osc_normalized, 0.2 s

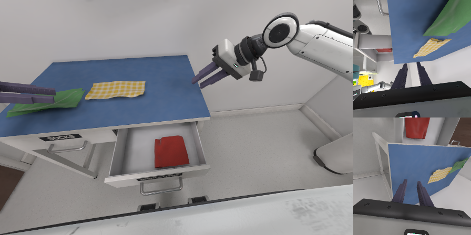R 538 -146 858, 37 53 -76, 0 82 57, 35. L 497 370 881, 30 -83 -48, 94 33 2, 33. Base. Head -7 52. Camera 145 -9 1147, 62 -7 -78, -12 -99 0

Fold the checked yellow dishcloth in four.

[0.000, 0.000, 0.000, 0.000, 0.000, 0.000, 0.46, 0.078, -0.183, -0.024, -0.017, 0.042, -0.092, 0.49, 0.000, 0.000, 0.000, 0.000, 0.000]
